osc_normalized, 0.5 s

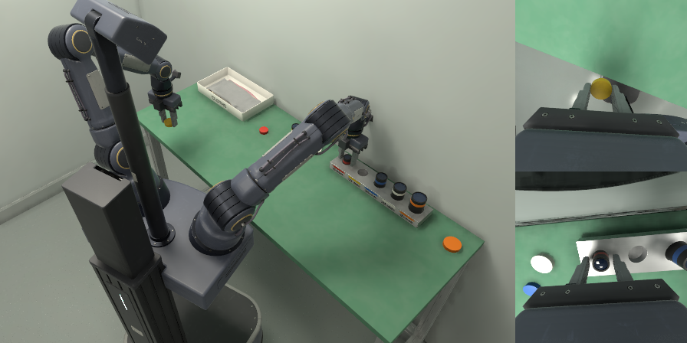R 570 -347 898, 0 0 -100, -30 -95 0, 44. L 349 257 981, 0 1 -100, 0 -100 -1, 38. Base. Camera -549 -680 2002, 59 37 -72, 52 -86 -2

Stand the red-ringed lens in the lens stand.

[0.002, 0.009, 0.182, 0.000, 0.000, 0.000, 0.12, 0.000, 0.000, 0.000, 0.000, 0.000, 0.000, 0.48, 0.000, 0.000, 0.000]
